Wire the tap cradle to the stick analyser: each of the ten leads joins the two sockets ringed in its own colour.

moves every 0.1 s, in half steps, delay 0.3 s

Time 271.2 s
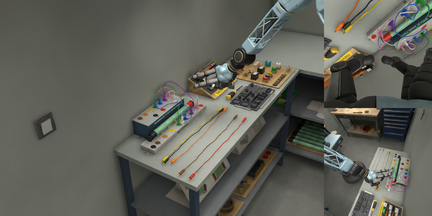C532 R553734671451580534414462465017t500478658i530625657m500519660r470623658e648589605

R524576520476450456500
R513568515475458464500
R505556509480470472500
R502544502489484485500
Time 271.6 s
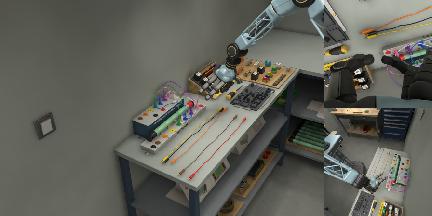C532 R563747677474596510424485437017t500478658i530625657m500519660r470623658e642600613

R500536498
R500522500
R500508500500500500500
hold
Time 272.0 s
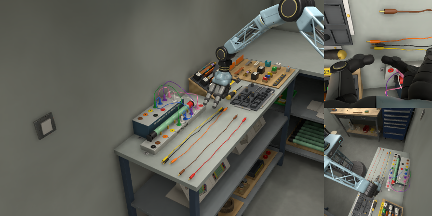C532 R566759679493599492438489422017t500478658i530625657m500519660r470623658e635616622

hold
hold
hold
R498514500
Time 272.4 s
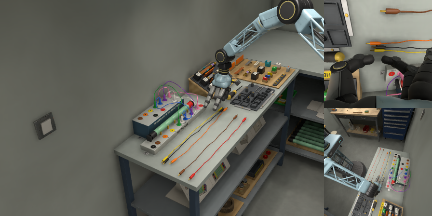C532 R566762679493599492438489422017t500478658i530625657m500519660r470623658e634618623

R498530500
R496542500
R498542500
R498534500
R500524500
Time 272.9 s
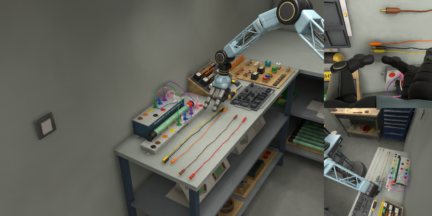C532 R566765679493599492438489422017t500478658i530625657m500519660r470623658e634620624

R500516500
R500508498
R491502491
R479502484
